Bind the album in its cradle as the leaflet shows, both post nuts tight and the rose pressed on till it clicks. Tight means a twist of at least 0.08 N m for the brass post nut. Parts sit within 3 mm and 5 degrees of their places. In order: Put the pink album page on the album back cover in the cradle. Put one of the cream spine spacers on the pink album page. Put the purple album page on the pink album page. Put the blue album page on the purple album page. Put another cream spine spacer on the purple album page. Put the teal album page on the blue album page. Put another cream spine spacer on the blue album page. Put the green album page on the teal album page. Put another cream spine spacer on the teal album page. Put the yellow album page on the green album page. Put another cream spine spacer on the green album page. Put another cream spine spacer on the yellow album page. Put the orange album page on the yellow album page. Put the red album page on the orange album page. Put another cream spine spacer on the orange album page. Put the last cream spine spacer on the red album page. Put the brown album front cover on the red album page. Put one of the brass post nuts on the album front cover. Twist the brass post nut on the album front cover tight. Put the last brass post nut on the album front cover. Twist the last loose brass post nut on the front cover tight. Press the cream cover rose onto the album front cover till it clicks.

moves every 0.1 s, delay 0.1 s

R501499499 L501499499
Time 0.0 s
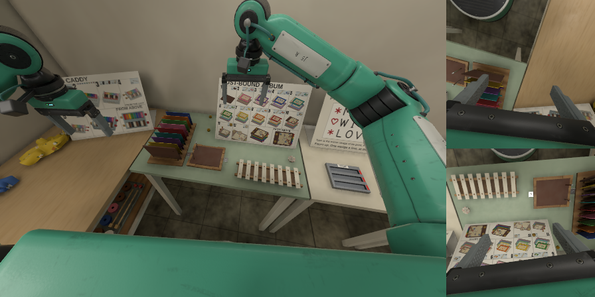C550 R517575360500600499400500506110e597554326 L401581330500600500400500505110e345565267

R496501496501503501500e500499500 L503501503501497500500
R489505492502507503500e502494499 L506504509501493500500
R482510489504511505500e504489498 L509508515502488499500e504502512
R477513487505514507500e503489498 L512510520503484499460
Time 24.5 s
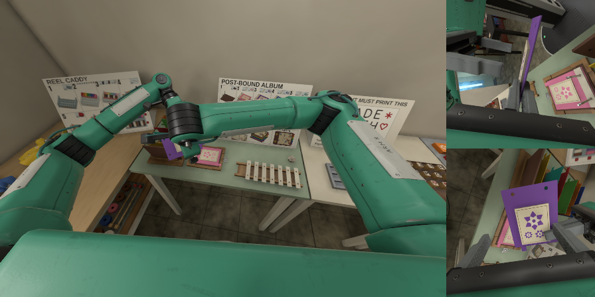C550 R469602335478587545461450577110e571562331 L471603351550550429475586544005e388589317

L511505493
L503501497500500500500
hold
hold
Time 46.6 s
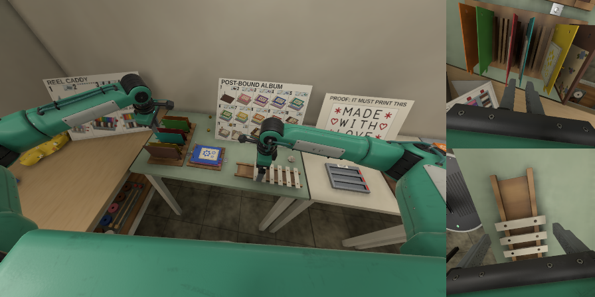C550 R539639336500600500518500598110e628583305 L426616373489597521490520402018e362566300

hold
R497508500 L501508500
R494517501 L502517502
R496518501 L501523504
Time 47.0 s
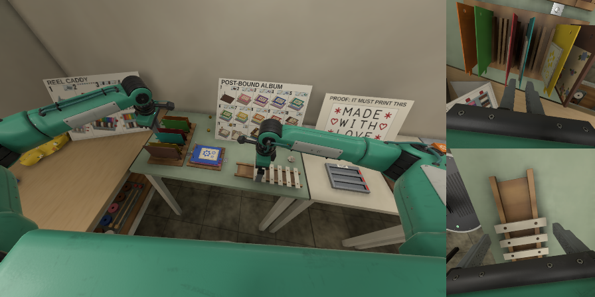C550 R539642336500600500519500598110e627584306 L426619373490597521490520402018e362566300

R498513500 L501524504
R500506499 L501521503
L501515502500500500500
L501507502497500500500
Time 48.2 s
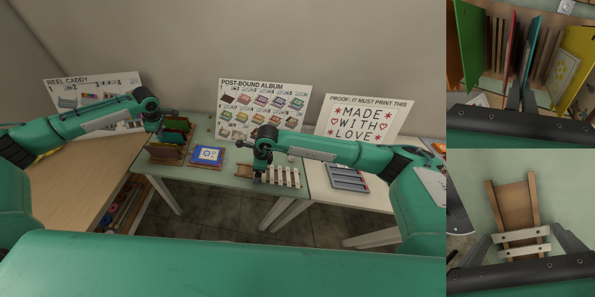C550 R538647337500600500519500598110e626587306 L426630376490598516490515402005e366572303

R500499499
R500499499
R500497499 L501497498
R499487500 L501485497e500491502
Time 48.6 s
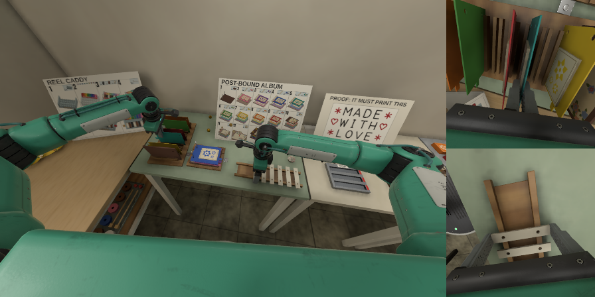C550 R538647336500600500519500598100e626587306 L426630376490598516490515402005e366572303

R495476501 L500469496
R481474506 L500455495
R466479511 L499448496
R457485515500499500500 L496446495500502499500
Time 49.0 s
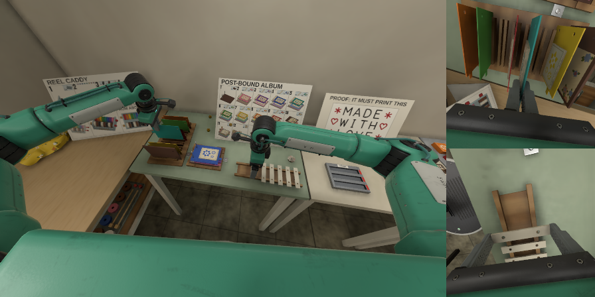C550 R532638339500600500519500598100e622584309 L426615375490598516490515402005e364566303

R454489516 L494449491500505498500
R454489515 L489464484500510495500
R454489515 L486480479501515493500e479492473
R454490515 L487490483502517492500
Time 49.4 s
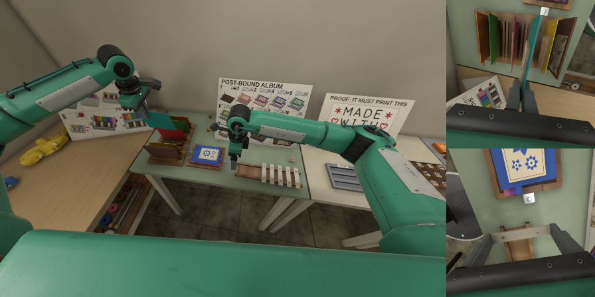C550 R511633346500600500518500598100e604582320 L422597370497598517480516403005e361560298

R454490515500499501500 L492494490501517491500
R455491516 L497497497501517491500
R456492517 L500499502501517492500
R456493516 L501499503502517492500
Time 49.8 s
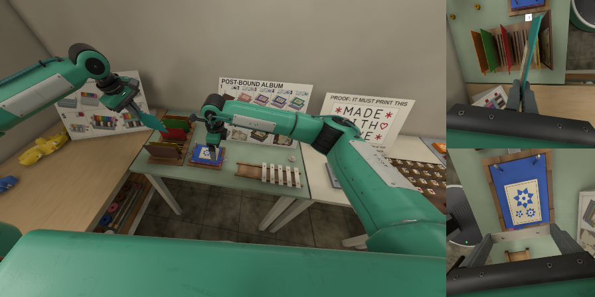C550 R494629352500600499517501598100e583580327 L420594367513598518460522411005e354559288

R457496514501499500500 L502499502502516492500
R466500511 L502499501501513493500
R478502508 L501498500501509495500
R490502504 L502498500501505498500
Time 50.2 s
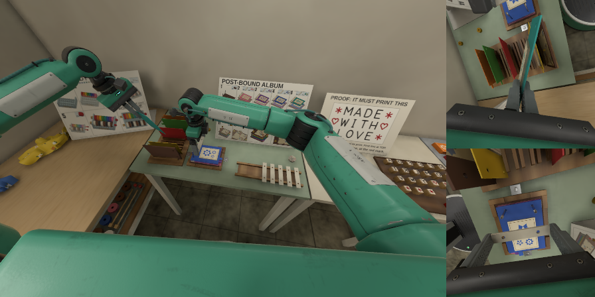C550 R474628359501600499517501599100e564577329 L420595368529594515443530424005e353561285

hold
L501499499500500500500
hold
hold
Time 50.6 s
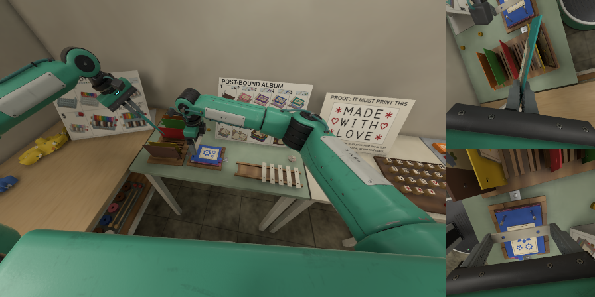C550 R472628359500600500517500599100e561577329 L420594369531594515441531425005e352561285

hold
R492500500 L500498499500503498500
R485502501501500499500 L499497500501507496500
R488503500 L497497501501511495500
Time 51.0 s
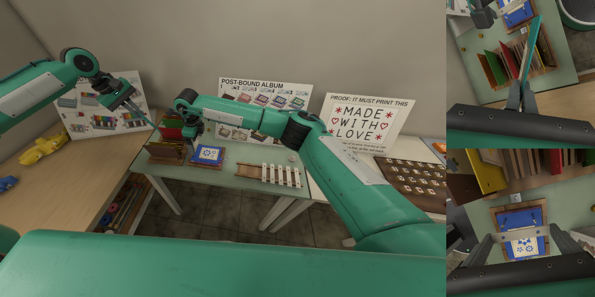C550 R470629360500600500517500599100e559577329 L419594369533593514439532428005e352561285

R496503499 L497498502501512494500
R501504499500500500500 L498497502501513494500
R502506499 L498497502501514494500
R501512499 L496497501502514493500
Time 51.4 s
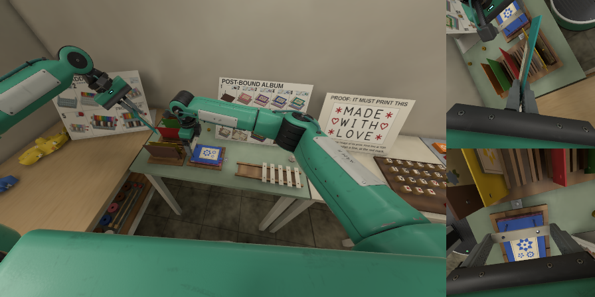C550 R468630360502600501517499599100e556577329 L418594370542590509431538439005e353563284

R501518499 L495497501502513493500
R501521499 L495497501501514493500e504500507
R501520499 L497496502501514493500e505502508
R501513499 L497496502501514493500e506505509
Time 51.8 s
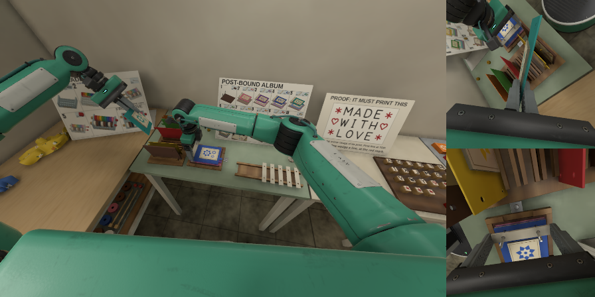C550 R468639360502600500517499599100e555581328 L415593371554584499424549458005e353564286

R501506499500500500514 L497498501501514494500e507505511
L499498500501514494500
R501497499 L503498498501514494500
R501487499501500500500 L507498497501513493500
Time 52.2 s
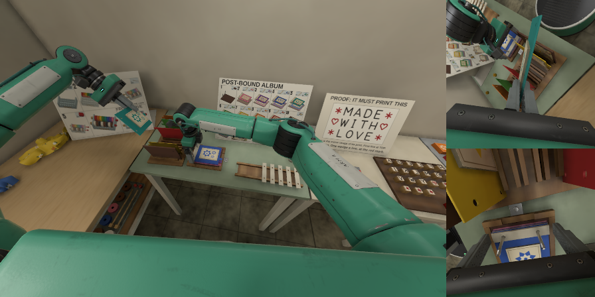C550 R468642360502600500517499599110e555583327 L414593372561578488422557475005e356566289

R501475499502498501500 L511499496502513493500
R501463497505494501500 L515500494502514493500
R501457494508491501500 L519501492501514494500
R502462487509489502500 L523502491501514494500
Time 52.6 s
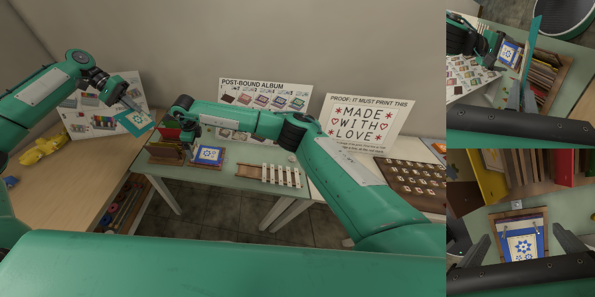C550 R468630359500600506511494599110e557578329 L419593370566572477425566493005e359568294

R503471481510488502500 L526502490501514493500
R503476478511487502500 L529503489501514493500
R502477477511487501500 L530503488501514493500e513508514
R502476477511487501500e510490501 L531503489501513493500e513506514
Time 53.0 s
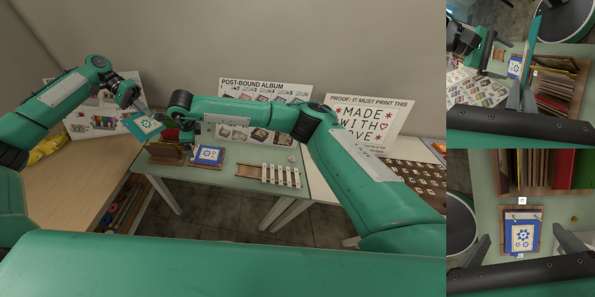C550 R469619353495598520495480598110e564570330 L429594367566566465432572508005e363572299

R502476477510487502500 L531503489501513493500
R502477477510488502500 L530503489501514493500
R502477477510488502500 L530504488502514493500
R502477477510487501500 L530504488502514493500
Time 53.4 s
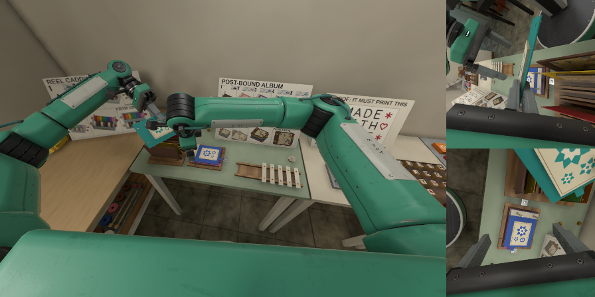C550 R469608342486592536475462589110e569565331 L444597362564559451445580524005e369576305

R501479479510488501500 L530503489501514493500
R500489486508491501500 L530503489501514493500
R499498494504495501500 L530504489501513494500
R500501498 L530505488501513494500e522507515
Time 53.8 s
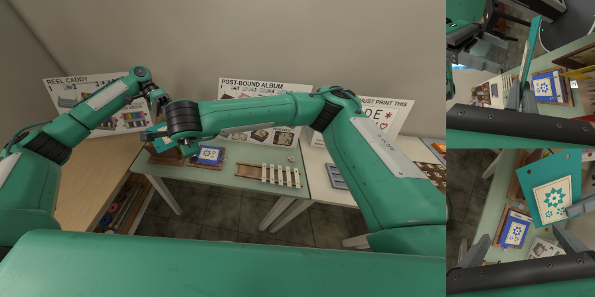C550 R469601335479587544463451579110e571559331 L455598358559554440458584535005e377581311

R500500499501499500500 L531506487501512494500
L532508486501510495500
L531510485501509496500
L526509486501506497500
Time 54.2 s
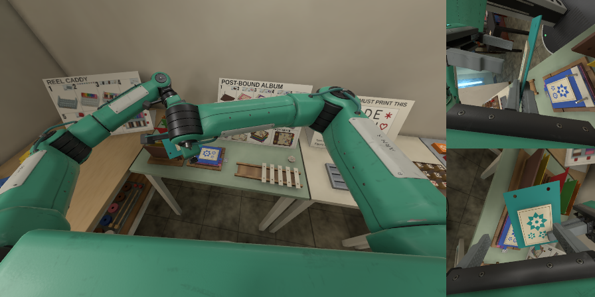C550 R469602335478586545461450577110e571560331 L470603352551550430474587543005e386585317

L520507489
L511504493
hold
hold
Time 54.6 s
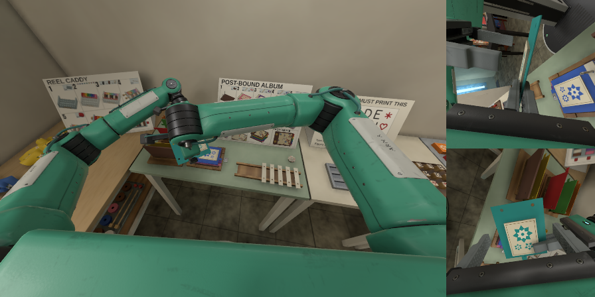C550 R469602335478586545461450577110e571560331 L477606349549549428478587545005e390588318

hold
R500510505499500501500
R499519510
R499518510
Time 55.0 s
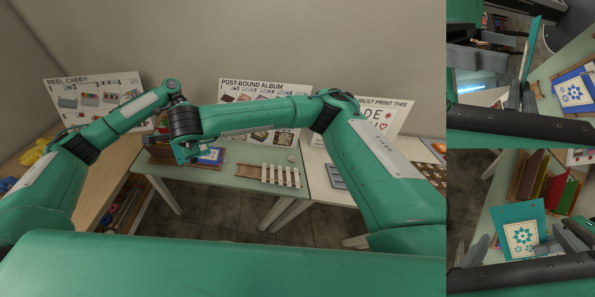C550 R468604336477587545462450578110e572561331 L477606349549549429478587545005e390589318

R498512506
R499507502
hold
hold
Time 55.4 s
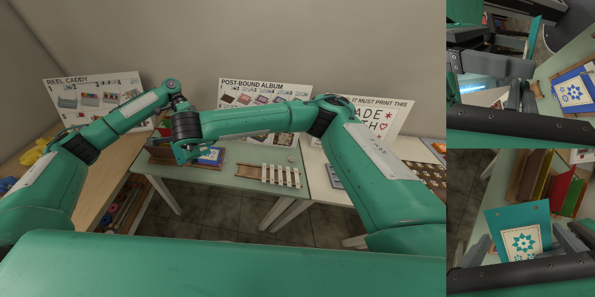C550 R467610339477587544462450578110e572565331 L477606349549549429478587544005e390588318

R501498499500499500484
hold
hold
hold
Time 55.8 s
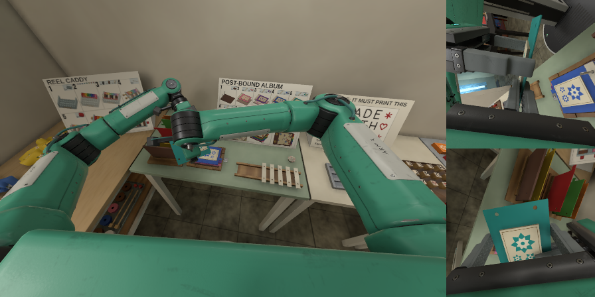C550 R467610339477587544461450578099e572564331 L477606349550549429478587544005e390589318

L501499499500500500514
L501499499500500500513
hold
hold
L500497501
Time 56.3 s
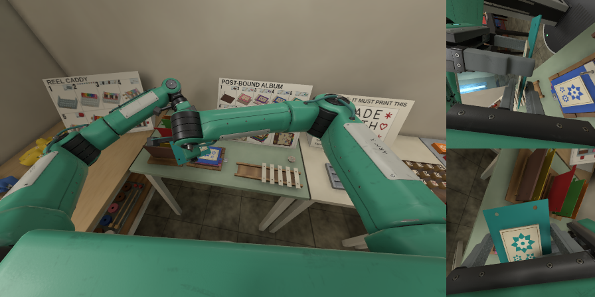C550 R467610339477587544461450578099e572564331 L477606349550549429478587544018e390589318

L495491510
R501500499500501500500 L490485520
R504503503497504500500 L487484527500496502500e506485509
R507506507494507499500 L485485529500491505500e501483506
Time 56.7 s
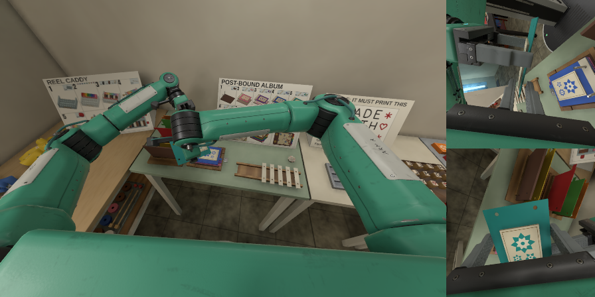C550 R468610339477587544462451578099e572564331 L474601355550549429477587544018e391586320

R510509510491510499500 L487492522499486507500e494488500
R512512512490512499500 L491499513499484508500
R512513513489514498500 L493503509499483508500
R512512513489514498500 L493503509499482508500
